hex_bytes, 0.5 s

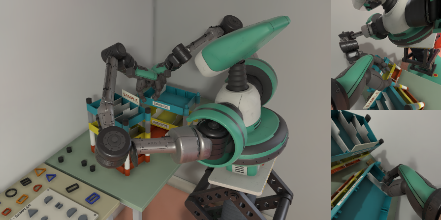R -5 711 1300, 8 97 23, -91 -2 41, 0, tips 15 40 124, 24 54 125, 7 52 126, -10 42 56, -22 42 51. L -36 630 1076, 7 100 6, -91 9 -41, 24, tips 15 -28 124, 24 -66 125, 6 -66 125, -10 -40 66, -21 -40 59. Base. Camera 978, 2 53 84, 100 -3 0

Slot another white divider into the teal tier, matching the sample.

81F7F686F800800800FFF800800800800800800800800800800800800800800800800800800800800800C13800800800800800800800800800800800800800800800800800800
